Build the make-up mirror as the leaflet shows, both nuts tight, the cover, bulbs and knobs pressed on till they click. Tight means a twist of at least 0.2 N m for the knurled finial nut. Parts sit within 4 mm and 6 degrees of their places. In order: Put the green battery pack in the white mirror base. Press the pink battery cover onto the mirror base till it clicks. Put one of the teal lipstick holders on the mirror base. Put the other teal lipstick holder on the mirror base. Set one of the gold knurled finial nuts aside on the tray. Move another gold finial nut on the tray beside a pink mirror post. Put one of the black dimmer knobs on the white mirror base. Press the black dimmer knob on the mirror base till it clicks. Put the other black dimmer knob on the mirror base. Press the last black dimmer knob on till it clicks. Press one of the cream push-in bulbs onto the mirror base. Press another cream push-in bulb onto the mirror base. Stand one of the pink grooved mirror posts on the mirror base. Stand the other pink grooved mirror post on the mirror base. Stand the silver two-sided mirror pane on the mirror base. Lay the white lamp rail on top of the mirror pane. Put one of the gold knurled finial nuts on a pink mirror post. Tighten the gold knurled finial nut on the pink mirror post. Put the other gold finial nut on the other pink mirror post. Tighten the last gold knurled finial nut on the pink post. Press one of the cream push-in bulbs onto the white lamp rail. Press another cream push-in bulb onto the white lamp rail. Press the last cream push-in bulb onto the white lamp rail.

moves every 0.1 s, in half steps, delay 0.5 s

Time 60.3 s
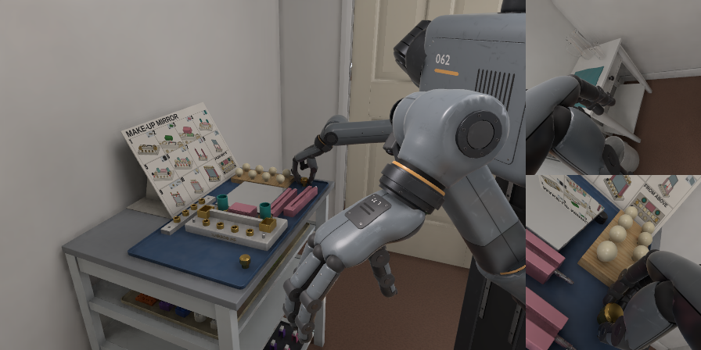C522 R532634560501600500411501545019t516527624i525564625m506562624r486543556e627569503 L519575339501600500596499527096t517513622i529394623m506393625r482393621e598593358

R500450500r500499505
R500456500t500501500r500499505
R499470498r500499504
R500484500r500499503
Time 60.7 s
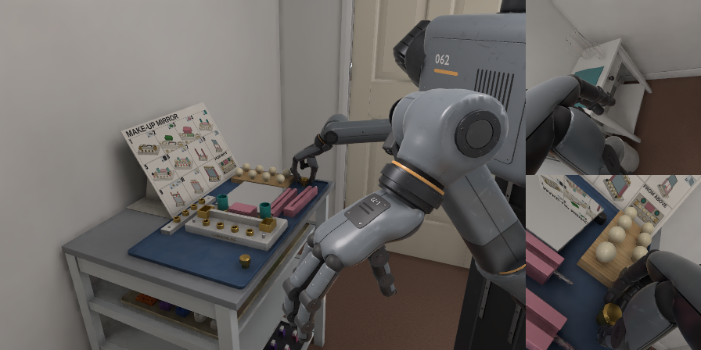C522 R532633560501600500411501545028t516523624i525569625m506567624r486542557e627569503 L519575340501600500596499527096t517513622i529394623m506393625r482393621e598593358

hold
R500500500r500500501
hold
hold
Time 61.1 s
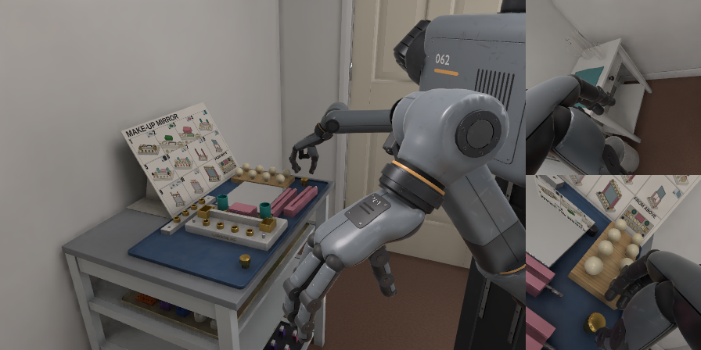C522 R532623560501600500411501545034t517522624i526572625m506571624r487541564e629566505 L519575339501600500596499527096t517513622i529394623m506393625r482393621e598593358

Rt500496501i500504501m500496498
Rt500486502i502515502m500484488
Rt500474500i502526500m500476472
Rt500471497i502527497m500478458
Rt500479497
Ri501508498
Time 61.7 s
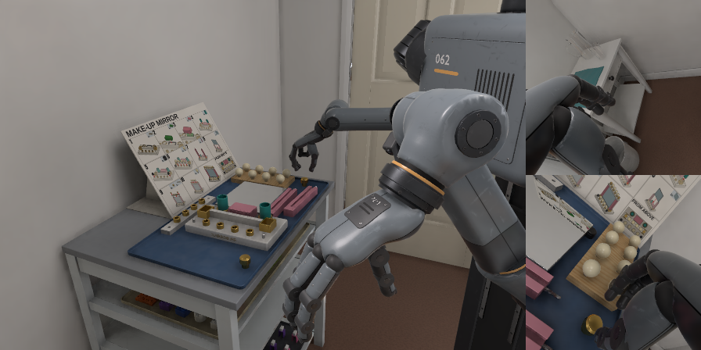C522 R532622560501600500411501545033t517522624i526572625m506571624r487540567e630565505 L519575340501600500596499527096t517513622i529394623m506393625r482393621e598593358

Rt500496499m500499494
Rm500500496
hold
hold
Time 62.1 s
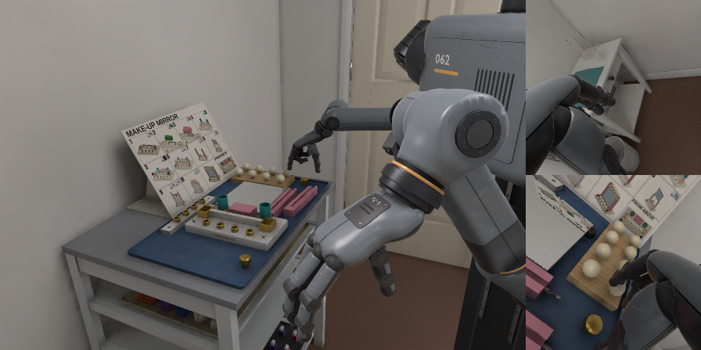C522 R532622560501600500411501545062t517494624i528600625m506544587r487540567e630565505 L519575340501600500596499527096t517513622i529394623m506393625r482393621e598593358

hold
hold
hold
hold
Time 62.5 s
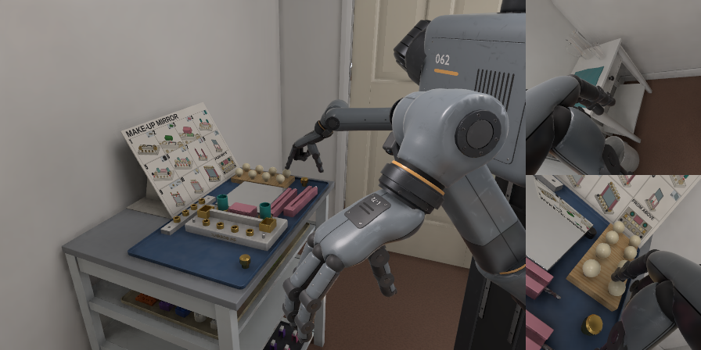C522 R532622560501600500411501545070t516488622i529605624m506543576r487540567e630565505 L519575340501600500596499527096t517513622i529394623m506393625r482393621e598593358

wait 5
R488496500500498500500t500511501i499495501
R475492501500494500500t500516502i499490501
R459488501500490500500t500516501i499489501
R444484500500488500500t500513500i499488500
R427478502500486500500t500512500i499489500
R413474502500482500500t500512500i499489500
R406472502500480500500t500512500i499489500
R405474500500480500500t500509500i499489500
